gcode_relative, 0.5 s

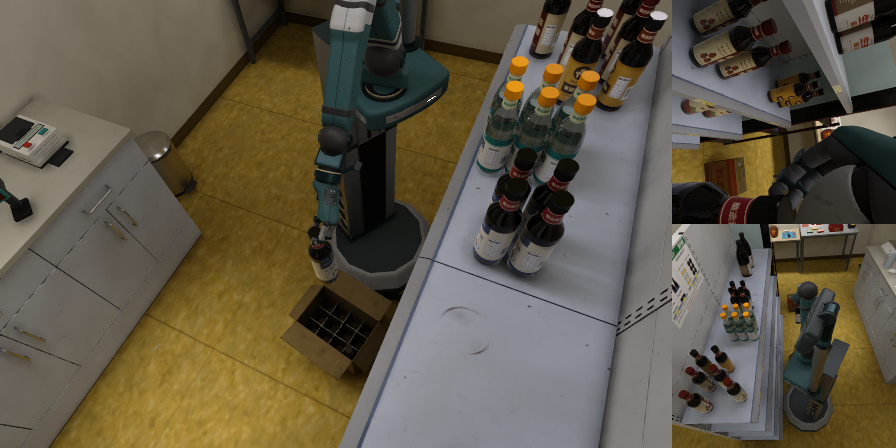R 371 -429 1206, -13 -47 -87, 93 -37 6, 25, tips 16 28 124, 22 67 125, 5 69 125. Base. Camera 900 -599 2104, -49 21 -85, 53 84 -10

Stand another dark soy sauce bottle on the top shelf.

G91 G1 X34.3 Y39.1 Z138.5 A-0.2 B0.3 C6.3 S10.7
